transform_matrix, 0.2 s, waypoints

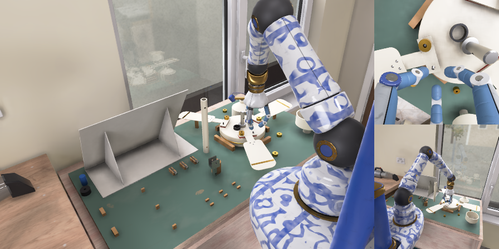R 481 -196 125, 0 0 -100, 26 -97 0, 30, tips 0 -23 146, 20 12 146, -20 12 146. Base. Camera -174 554 733, 72 -47 -52, -58 -81 -8
matrix: 0.966 0.258 -0.001 0.481 0.258 -0.966 -0.003 -0.196 -0.002 0.003 -1.000 0.125; gripper: 0.030; thumb: 0.000 -0.023 0.146; index: 0.020 0.012 0.146; middle: -0.020 0.012 0.146
base: 0.000 0.000 0.000

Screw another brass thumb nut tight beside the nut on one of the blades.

matrix: 0.910 0.414 0.000 0.469 0.414 -0.910 -0.003 -0.240 -0.002 0.003 -1.000 0.118; gripper: 0.032; thumb: 0.000 -0.024 0.146; index: 0.021 0.013 0.146; middle: -0.021 0.013 0.146
